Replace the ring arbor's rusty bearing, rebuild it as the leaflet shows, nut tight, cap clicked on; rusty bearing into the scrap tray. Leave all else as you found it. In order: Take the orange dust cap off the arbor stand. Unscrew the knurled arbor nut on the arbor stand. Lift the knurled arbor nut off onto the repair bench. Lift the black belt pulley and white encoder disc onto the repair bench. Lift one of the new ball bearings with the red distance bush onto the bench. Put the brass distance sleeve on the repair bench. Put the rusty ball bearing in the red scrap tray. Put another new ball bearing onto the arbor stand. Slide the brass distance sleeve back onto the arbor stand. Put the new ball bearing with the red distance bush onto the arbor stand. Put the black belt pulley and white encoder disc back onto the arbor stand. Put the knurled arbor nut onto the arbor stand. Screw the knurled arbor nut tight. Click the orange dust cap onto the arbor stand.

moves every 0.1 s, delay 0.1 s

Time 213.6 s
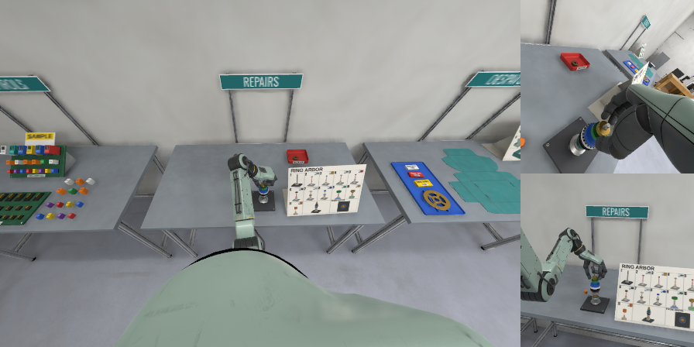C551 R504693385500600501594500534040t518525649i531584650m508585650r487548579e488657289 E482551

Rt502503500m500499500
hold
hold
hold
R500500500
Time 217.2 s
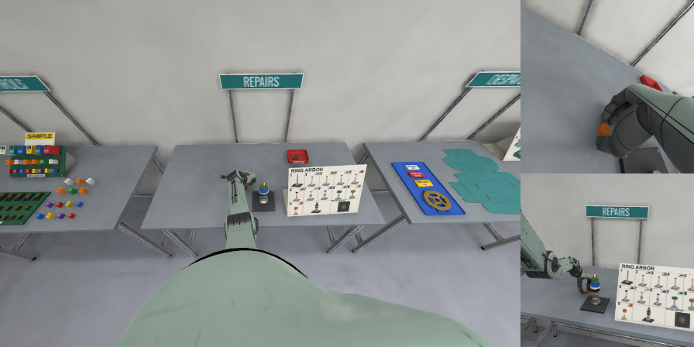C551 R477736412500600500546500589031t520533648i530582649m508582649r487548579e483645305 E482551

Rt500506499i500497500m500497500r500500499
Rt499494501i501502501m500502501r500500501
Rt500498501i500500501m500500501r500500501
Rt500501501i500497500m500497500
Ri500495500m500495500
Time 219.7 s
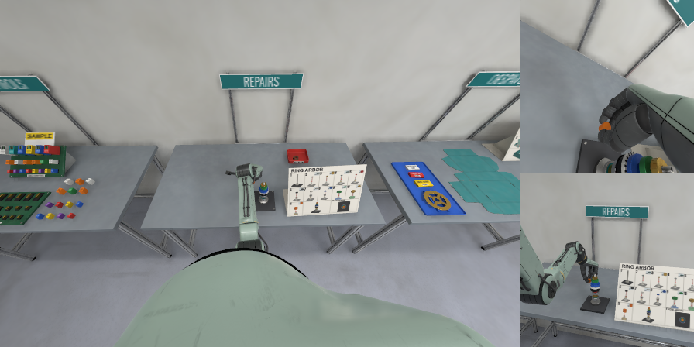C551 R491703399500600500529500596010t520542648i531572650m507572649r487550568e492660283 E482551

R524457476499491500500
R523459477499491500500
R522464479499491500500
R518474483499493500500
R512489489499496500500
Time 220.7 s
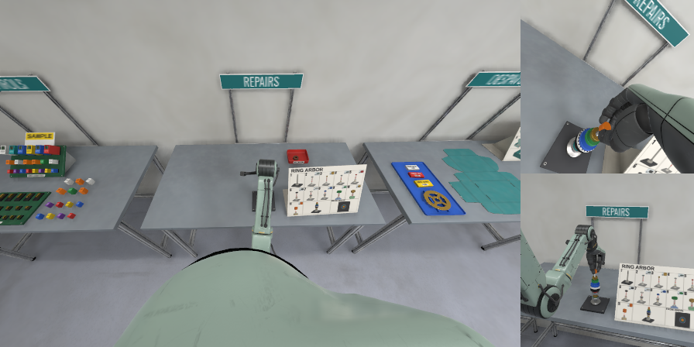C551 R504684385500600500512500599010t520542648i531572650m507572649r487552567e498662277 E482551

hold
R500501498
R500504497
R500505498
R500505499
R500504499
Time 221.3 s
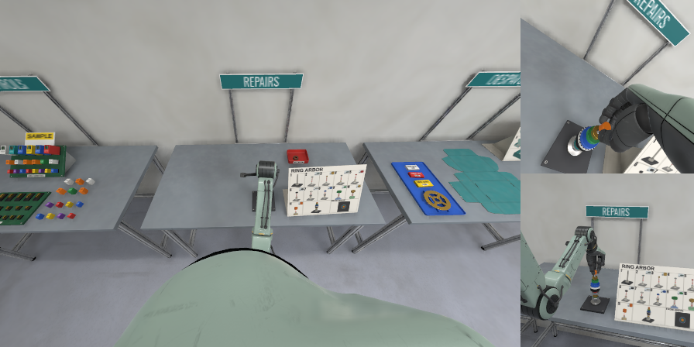C551 R504685385500600500512500599010t520542648i531572650m507572649r487552567e498663276 E482551

R500504500
R500503500
hold
hold
hold
R500502500t503534485i496480492m500482491
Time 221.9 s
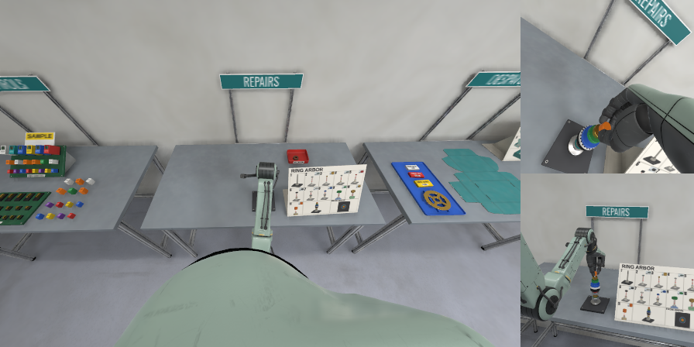C551 R504687384500600500512500599010t520542648i531572650m507572649r487552567e498663275 E482551

R500504500t504536483i496479491m500481490
R500505500
R500505500
R500506500
R500508500
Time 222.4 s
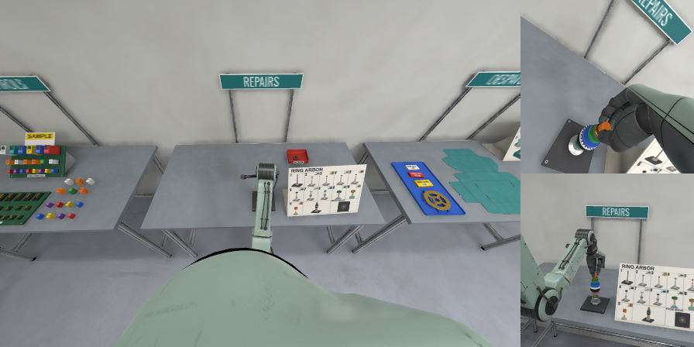C551 R504688385500600500512500599010t520542648i533570649m510572649r487552567e498663275 E482551

R500509500
R499510500
hold
Rm498483492
hold
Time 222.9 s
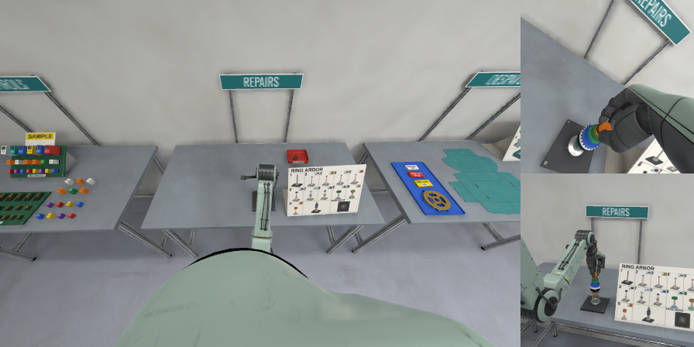C551 R504689385500600501512499599010t519542648i533569649m509572649r487552567e498663275 E482551

hold
R499506499t506538483
R499503499
R500500500
R499498499
R499497499
hold
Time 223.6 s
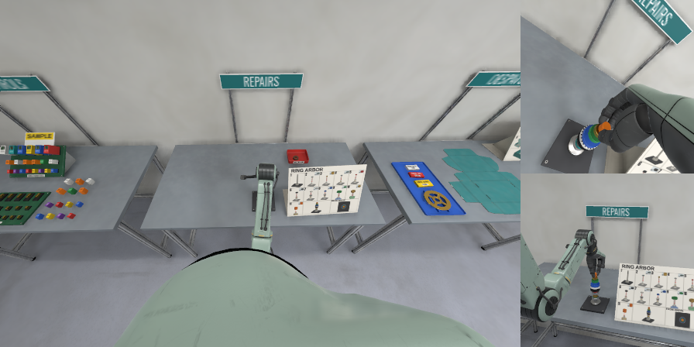C551 R504688384500600500512500599010t519541648i533570649m509572649r487552567e498663274 E482551

hold
Rt503520493i497490496m498490496
Rt500501500i500499500m500499500
Rt500499500i500501500m500501500
hold
Rt500500499i500500499m500501499
Ri500500499
Rt500495500i500504500m501504500r500500501
Rt501490500i500509500m500509500r500498505
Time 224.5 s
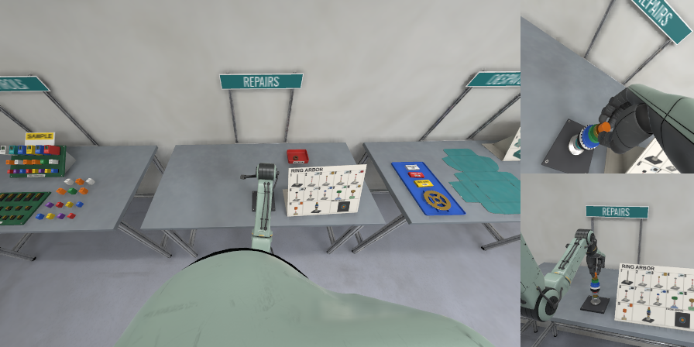C551 R504688384500600500512500599016t519539648i533573649m509575649r487552567e498663275 E482551

Ri498510500m499511500r500498506
Rt500495500i498506500m499506500r500499506
Ri498502501m499500501r500499506
Rt500501501m500497501r500499506
R500494500t500495500i499505500m500503500r500498505
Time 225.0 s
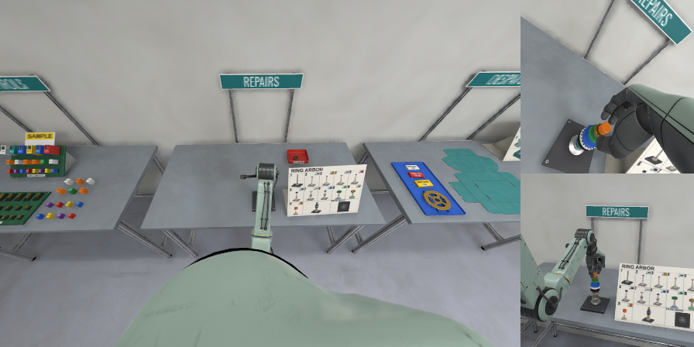C551 R504688384500600500512500599034t519530648i531582650m508583650r487549577e498663275 E482551

R500482500t500495500i500505500
R500472495
R500467486
R499469475
R498475465
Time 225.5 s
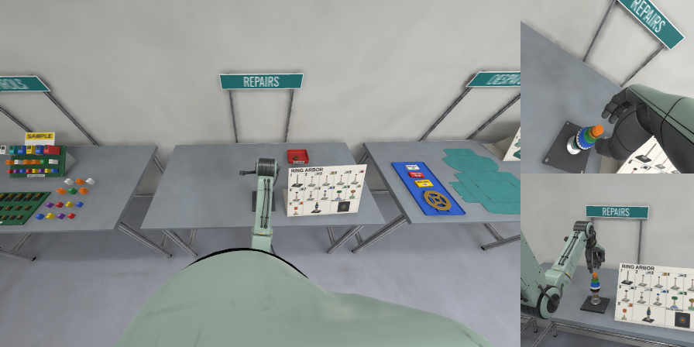C551 R504674378500600501512499599043t519525648i531587650m509587650r487548580e498663275 E482551

R497480459
R497482457
R498485462
R498490473
R499495485
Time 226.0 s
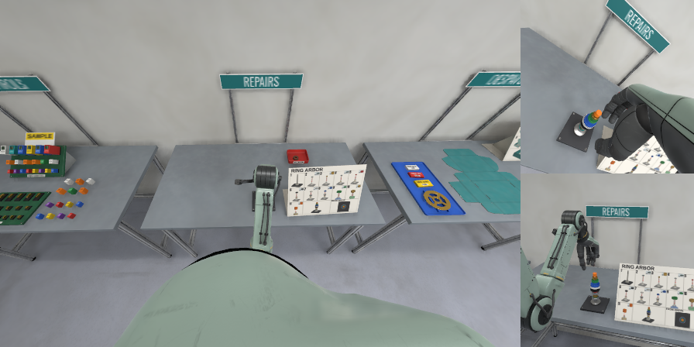C551 R503665360500600501512499599043t519525648i531587650m509587650r487548580e498666265 E482551

R499498494
hold
hold
hold
hold
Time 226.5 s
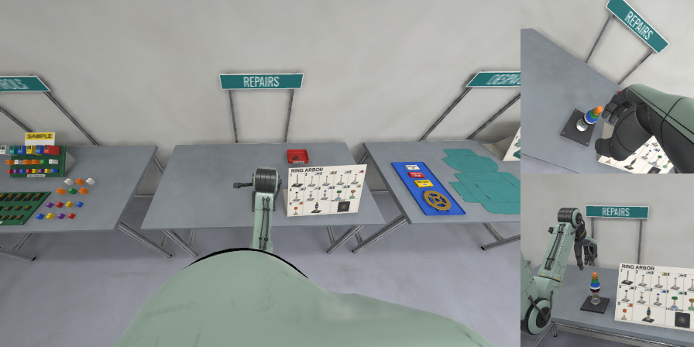C551 R502664357500600500512500599043t519525648i531587650m509587650r487548580e498666265 E482551

hold
hold
hold
hold
hold
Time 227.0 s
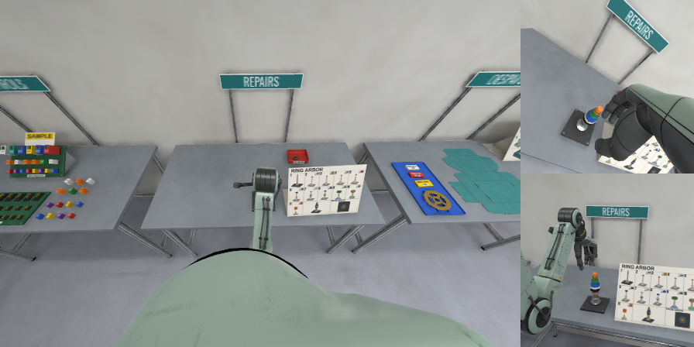C551 R502664357500600500512500599043t519525648i531587650m509587650r487548580e498666265 E482551

hold
hold
hold
hold
hold
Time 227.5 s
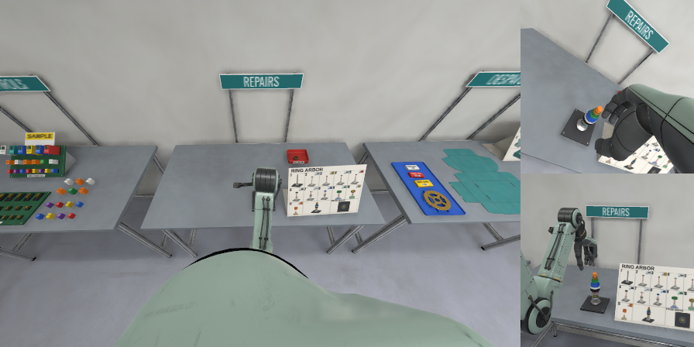C551 R502664357500600500512500599043t519525648i531587650m509587650r487548580e498666265 E482551

done
